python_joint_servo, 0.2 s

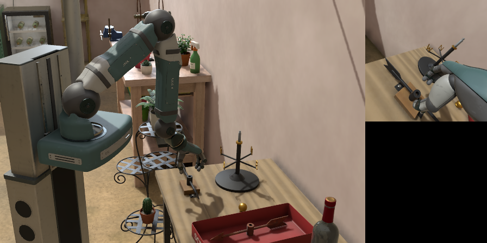R joints -52 47 136 -41 9, 296 335 90, -6 7 -100, 71 71 0, 53, tips 15 13 124, 24 80 126, 6 81 125. Torso joints 657. Base. Camera 776 -1085 897, -31 87 -38, 94 34 0
arm.servo_j([-0.907, 0.822, 2.375, -0.710, 0.156])
arm.gripper.move(0.053)
arm.move_thumb(0.015, 0.013, 0.124)
arm.move_index(0.024, 0.080, 0.126)
arm.move_middle(0.006, 0.081, 0.125)
torso.move(0.657)
base.move(0.000, 0.000, 0.000)

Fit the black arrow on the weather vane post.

arm.servo_j([-0.910, 0.823, 2.374, -0.708, 0.157])
arm.gripper.move(0.050)
arm.move_thumb(0.015, 0.016, 0.124)
arm.move_index(0.024, 0.078, 0.126)
arm.move_middle(0.006, 0.078, 0.125)
